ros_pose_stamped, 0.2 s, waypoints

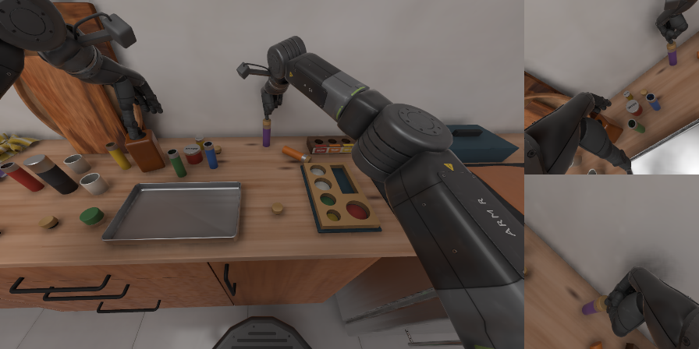R 727 -18 123, 0 0 -100, 98 21 0, 0, tips 21 43 81, 18 45 123, 6 43 74, -10 40 67, -22 38 60. L 526 273 214, 0 0 -100, -100 0 0, 96, tips 15 12 123, 21 -106 124, 4 -106 125, -13 -107 122, -28 -104 102. Base. Head 0 37. Camera 145 2 412, 71 0 -70, 0 -100 0
right_pose: {position: {x: 0.7267, y: -0.0181, z: 0.1226}, orientation: {x: -0.629, y: -0.777, z: -0.002, w: 0.000}}
right_gripper: {position: 0.0000}
right_thumb: {thumb_x: 0.0215, thumb_y: 0.0433, thumb_z: 0.0807}
right_index: {index_x: 0.0178, index_y: 0.0448, index_z: 0.1234}
right_middle: {middle_x: 0.0057, middle_y: 0.0433, middle_z: 0.0743}
right_ring: {ring_x: -0.0096, ring_y: 0.0398, ring_z: 0.0666}
right_little: {little_x: -0.0220, little_y: 0.0384, little_z: 0.0598}
left_pose: {position: {x: 0.5261, y: 0.2732, z: 0.2141}, orientation: {x: 0.707, y: -0.707, z: 0.000, w: 0.001}}
left_gripper: {position: 0.0960}
left_thumb: {thumb_x: 0.0151, thumb_y: 0.0120, thumb_z: 0.1231}
left_index: {index_x: 0.0211, index_y: -0.1057, index_z: 0.1242}
left_middle: {middle_x: 0.0040, middle_y: -0.1062, middle_z: 0.1253}
left_ring: {ring_x: -0.0125, ring_y: -0.1069, ring_z: 0.1215}
left_little: {little_x: -0.0281, little_y: -0.1044, little_z: 0.1022}
base: {forward: 0.0000, left: 0.0000, turn_left: 0.000}
head: {pan: 0.000, tilt: 0.650}

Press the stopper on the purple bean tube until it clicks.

right_pose: {position: {x: 0.7265, y: -0.0178, z: 0.1160}, orientation: {x: -0.628, y: -0.778, z: 0.000, w: 0.002}}
right_thumb: {thumb_x: 0.0215, thumb_y: 0.0438, thumb_z: 0.0808}
right_index: {index_x: 0.0168, index_y: 0.0508, index_z: 0.1254}
right_middle: {middle_x: 0.0057, middle_y: 0.0433, middle_z: 0.0742}
right_ring: {ring_x: -0.0096, ring_y: 0.0398, ring_z: 0.0665}
right_little: {little_x: -0.0217, little_y: 0.0385, little_z: 0.0600}
left_pose: {position: {x: 0.5270, y: 0.2732, z: 0.2138}, orientation: {x: 0.707, y: -0.707, z: 0.000, w: 0.001}}
base: {forward: 0.0009, left: 0.0001, turn_left: 0.001}
head: {pan: 0.003, tilt: 0.649}
